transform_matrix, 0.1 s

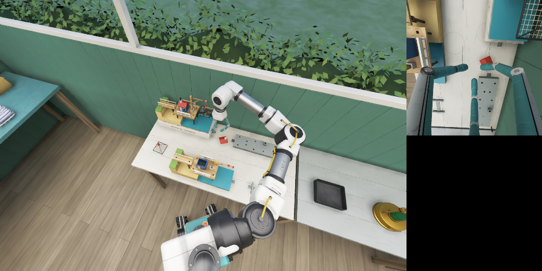R 553 -284 238, -1 0 -100, 46 -89 0, 32, tips 0 -22 199, 19 11 200, -19 12 200. Base. Camera 57 -30 1100, 48 -15 -86, -31 -95 0
matrix: 0.889 0.458 -0.006 0.553 0.458 -0.889 -0.001 -0.284 -0.006 -0.002 -1.000 0.238; gripper: 0.032; thumb: 0.000 -0.022 0.199; index: 0.019 0.011 0.200; middle: -0.019 0.012 0.200
base: 0.000 0.000 0.000

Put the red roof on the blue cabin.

matrix: 0.769 0.639 0.002 0.566 0.639 -0.769 -0.003 -0.328 -0.001 0.004 -1.000 0.228; thumb: 0.000 -0.023 0.200; index: 0.019 0.011 0.199
